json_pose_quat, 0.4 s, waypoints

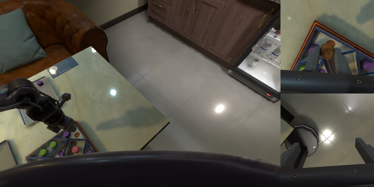R 457 -438 484, 0 0 -100, 0 -100 0, 110. L 315 313 86, 0 0 -100, -41 -91 0, 28. Base. Camera 123 -2 696, 52 -1 -86, -2 -100 0
{"right": {"position": [0.457, -0.438, 0.484], "rotation": [0.001, 1.000, 0.001, 0.002], "gripper": 0.110}, "left": {"position": [0.315, 0.313, 0.086], "rotation": [0.002, -0.978, 0.209, 0.001], "gripper": 0.028}, "base": [0.000, 0.000, 0.000]}

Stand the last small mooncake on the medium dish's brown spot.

{"right": {"position": [0.457, -0.437, 0.485], "rotation": [0.002, 1.000, 0.001, 0.003]}, "left": {"gripper": 0.027}, "base": [-0.009, -0.009, 0.012]}
